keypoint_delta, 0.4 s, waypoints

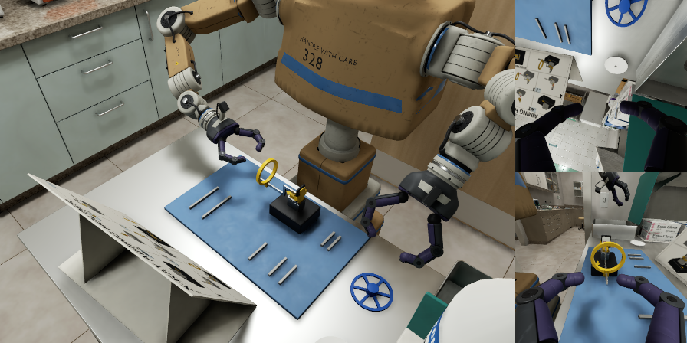R -14 657 750, 71 20 -67, -68 -2 -73, 43, tips 0 -31 131, 0 29 131. L 212 549 387, -55 74 -39, 78 28 -56, 49, tips 0 33 130, 0 -33 130. Base. Camera 768, 0 69 73, 100 0 0

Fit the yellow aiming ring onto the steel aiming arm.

R503473530503499505498499498t500499499i500501500 L500500500504501498497499503t500500499i500500500 B500500500
